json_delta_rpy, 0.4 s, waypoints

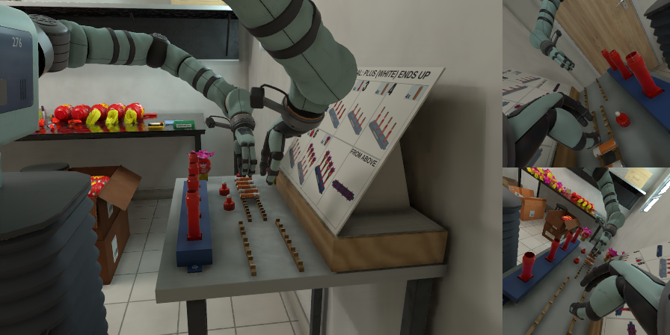R 520 -70 932, -24 1 -97, 4 100 0, 30, tips 13 18 105, 18 60 105, 4 61 105. L 511 188 859, -6 -23 -97, -21 95 -22, 21, tips 12 -22 104, 18 -56 105, 3 -57 106. Base. Camera 405 -629 1107, 14 95 -28, 99 -15 0

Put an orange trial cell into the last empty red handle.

{"right": {"position": {"x": -0.2, "y": -0.6, "z": 0.0}, "rotation": {"roll": 0.1, "pitch": 0.0, "yaw": 0.0}, "thumb": {"thumb_x": 0.1, "thumb_y": -0.5, "thumb_z": 0.0}, "index": {"index_x": 0.0, "index_y": -0.5, "index_z": 0.0}, "middle": {"middle_x": 0.0, "middle_y": -0.4, "middle_z": 0.0}}, "left": {"position": {"x": 13.5, "y": -0.1, "z": -26.8}, "rotation": {"roll": 13.8, "pitch": -3.8, "yaw": -12.3}, "grip": 0.27, "thumb": {"thumb_x": -0.2, "thumb_y": 0.0, "thumb_z": 0.0}, "middle": {"middle_x": 0.0, "middle_y": -0.1, "middle_z": 0.0}}, "base": {"forward": 0.0, "left": -0.2, "turn_left": 0.0}}
